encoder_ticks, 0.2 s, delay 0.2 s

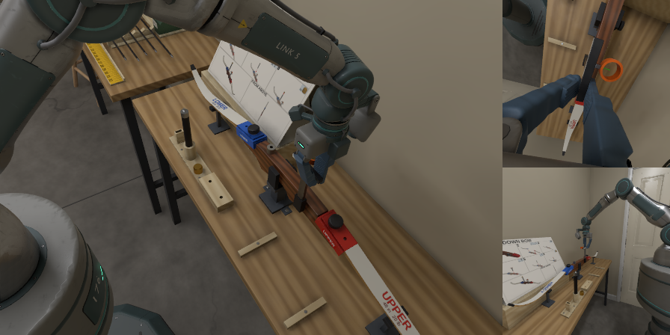R joints -5 39 86 1 54 77, 648 60 256, 1 1 -100, 95 32 1, 11. Torso joints 258. Base. Camera 389 -381 843, 17 63 -76, 97 -23 3
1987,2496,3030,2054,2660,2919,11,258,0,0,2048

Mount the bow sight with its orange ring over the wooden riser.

1986,2513,3038,2056,2635,2918,0,258,0,0,2048
